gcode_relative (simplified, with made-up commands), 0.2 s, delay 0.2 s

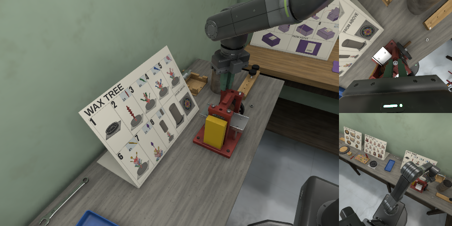R 496 -235 182, -1 0 -100, -61 -79 0, 12. Camera 327 355 626, 42 -59 -69, -84 -54 -5

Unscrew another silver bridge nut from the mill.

G91 G1 X0.0 Y-0.1 Z0.0 A0.0 B0.0 C0.0 S27.1
